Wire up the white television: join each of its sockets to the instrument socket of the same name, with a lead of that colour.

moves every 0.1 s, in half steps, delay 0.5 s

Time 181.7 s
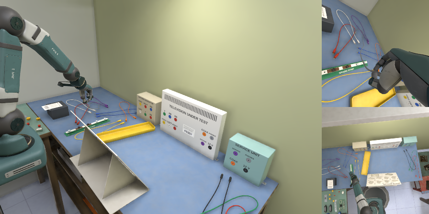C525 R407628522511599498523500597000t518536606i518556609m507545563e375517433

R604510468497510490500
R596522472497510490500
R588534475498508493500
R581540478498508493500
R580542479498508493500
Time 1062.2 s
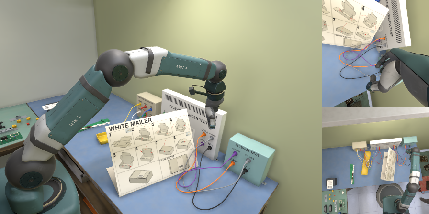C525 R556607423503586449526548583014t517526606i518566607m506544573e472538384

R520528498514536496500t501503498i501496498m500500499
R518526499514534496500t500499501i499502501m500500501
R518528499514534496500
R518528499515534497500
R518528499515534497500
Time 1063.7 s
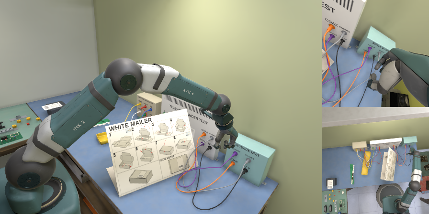C525 R571631424482598497593518532007t518531606i518563608m506543574e479543381

R510516497511516499500
hold
R500500500
hold
R500500500500500500500
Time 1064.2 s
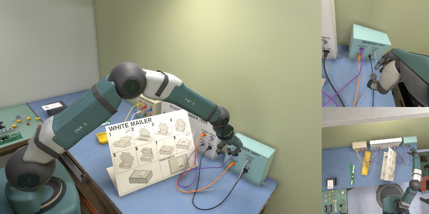C525 R576638425487597519599512507007t518531606i518563608m506543574e481545381

R503504500504508501500
R506510502510516503500
R508514503515524504500
R510516503519528505500
R509520502519530505500
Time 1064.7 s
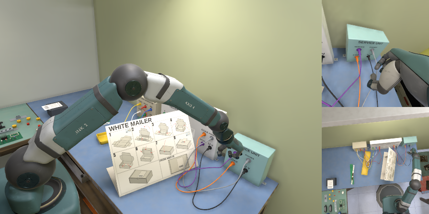C525 R577640425489597523599511502007t518531606i518563608m506543574e481545381

R509520502519530505500
R510518503519530505500
R510518503521530506500
R510520503522530505500
R510520503522530505500
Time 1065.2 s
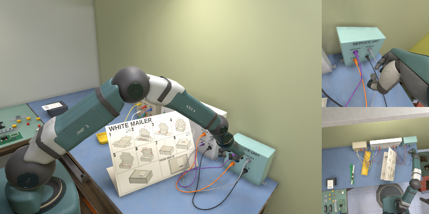C525 R579643427492592538597516482007t518531606i518563608m506543574e483548381

R509518505521530506500
R509518505521530506500
R510518503522530505500
R510518503521530506500
R510520503521528506500
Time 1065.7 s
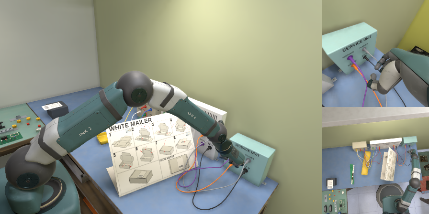C525 R583648428502583556587526459007t518531606i518563608m506543574e485551382

R510520503522528505500
R510518503522528505500
R509520505521528506500
R509518505521526506500
R509514502519524505500
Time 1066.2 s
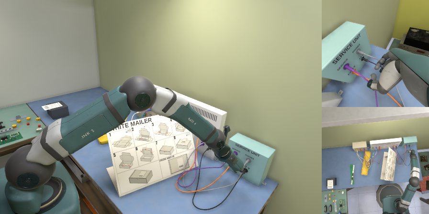C525 R586653430515570569571541443007t518531606i518563608m506543574e488555383

R504510501512516504500
hold
hold
R505510507
R509520517500498500500
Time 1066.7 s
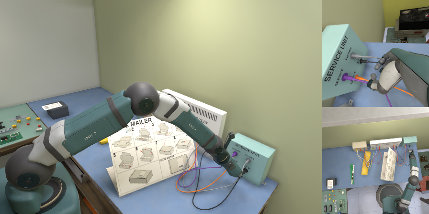C525 R589657432531557576553556436007t518531606i518563608m506543574e490559385

R511526524498496499500
R510526526500496497500
R509524525501496498500
R507522526
R506520525500498500500
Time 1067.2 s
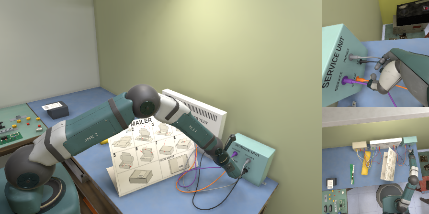C525 R590660434532556576551558436007t518531606i518563608m506543574e491562386

R504520524500496500500i500501500
R504518521
R502514520500498500500
R500512516500498500500
R501510511
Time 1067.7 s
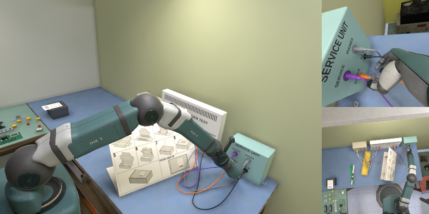C525 R592666441530556577553557438008t518531606i518563608m506543574e493570389

R501506506
hold
hold
R500500503t500505500i501495500
hold
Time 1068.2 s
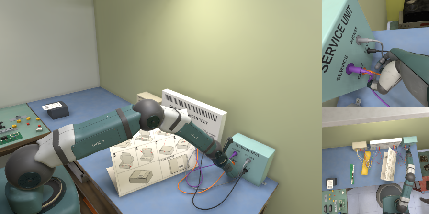C525 R593670445528556578555557439008t518531606i518564608m506543574e494575391

Ri500495500
R499502502t500498500i500495500
R500502503t500497500i500495500
Ri501495500
Ri501495500
R502498501t500500499i500499500
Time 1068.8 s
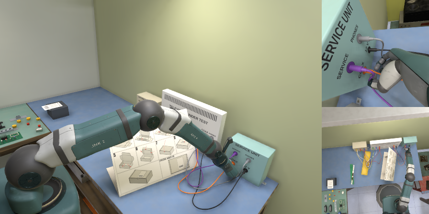C525 R593670446528556578555557439002t518534607i519559608m506543574e494575392

Rt500505498i500496497m500500499
Rt501506498i501495497m500500498
R505498504i501496498m500500497
R505496507500498500500i501495497
R508496509t501505498i501494497m500500498
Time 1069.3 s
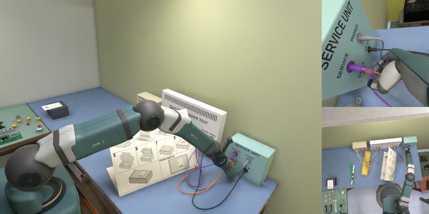C525 R593670446528556578555558439002t518532606i519554609m506543574e494575392

R509496512t501506497m500500498
R510496513i502493497
R513494516
R515494517t501507497i501491496m500500499
R513494516
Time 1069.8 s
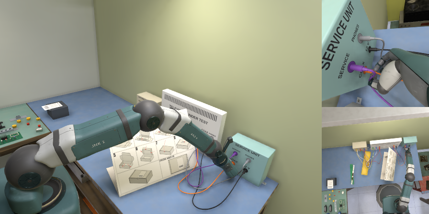C525 R593670446528556578555557439000t518534606i519554608m506544571e494576392

Rt503507497i501489494m500500499
R511496511
R511496511t504508497i502488494m500500499
hold
Ri501487493m500500499
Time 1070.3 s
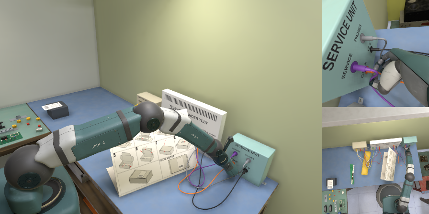C525 R594670447527556578555558439000t514536605i519555609m506544569e494577392

R506496505t504505499i499491494m500499500
R501498498t503497501i497501497m500499504
R500500497t503494501i497509498m500500505
R501500496t503492502i497511499m500500506
R499494489500500500500t502492503i497510500m500500505
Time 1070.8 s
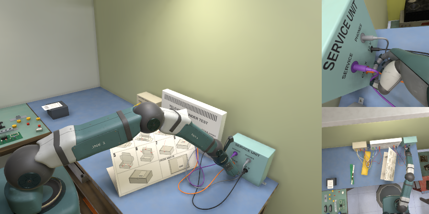C525 R594670447527556578554558439000t514536604i522556610m506544568e494577392

R496488482500502500500t502494501i499504500m500500504
R495486471500504500500t501496501
R493482464500504500500i500499500m499500500
R490476461500504500500t501500500m500500499
R489472463500504500500t500501499i500499500
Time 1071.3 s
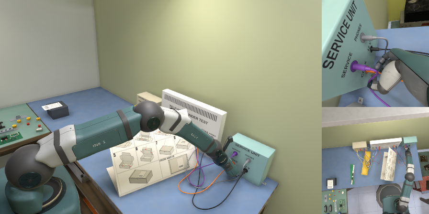C525 R593669446528556578555557439012t517528606i518566608m506544574e494575392

R487468464499504502500
R488468467499504502500t499502500
R491470470500504500500t499502500
R493474474500504500500
R496484486
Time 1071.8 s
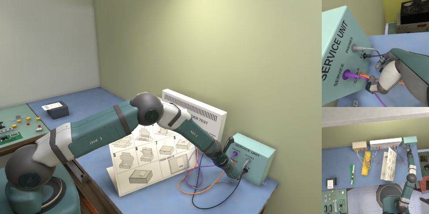C525 R591664437531556577553557437015t518525607i517567608m506544575e492566388

hold
R500500500
hold
R500498500498498499500
R496488499493492499500
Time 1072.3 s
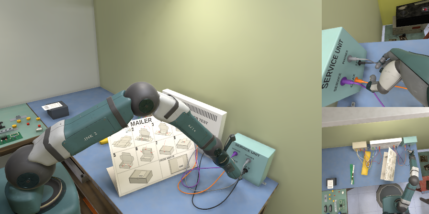C525 R589656430533556576551557436013t517527607i517566608m506544575e489558384

R491478495487484497500
R488470493481476495500
R486468492478472495500
R487470494478472495500
R488474496480472497500
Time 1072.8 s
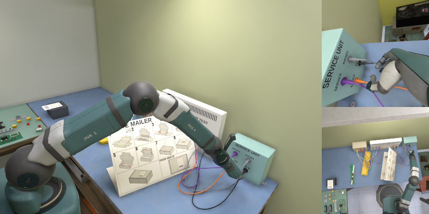C525 R588656430531558575553556436013t517527606i517566608m506544575e489557384

R490478497479472494500
R490484497479470494500
R491484498479470494500
R490484500481472495500
R490484500481472495500
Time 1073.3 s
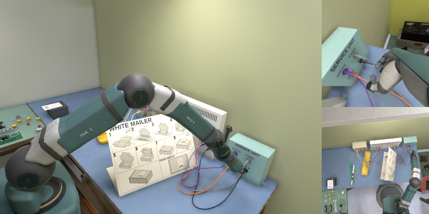C525 R584648428516571569570541442013t517527606i517566608m506544575e485551382

R490482500481470495500
R491484498481470495500
R490484497481470495500
R488484499481470495500
R490484500481470495500
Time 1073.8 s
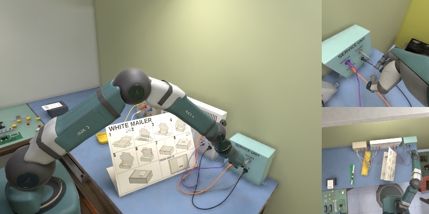C525 R581644426502582557586527457013t517527606i517566608m506544575e483547381

R490484500481470495500
R490484500482472496500
R490486500484474495500
R493488499485478496500
R497494500491486498500
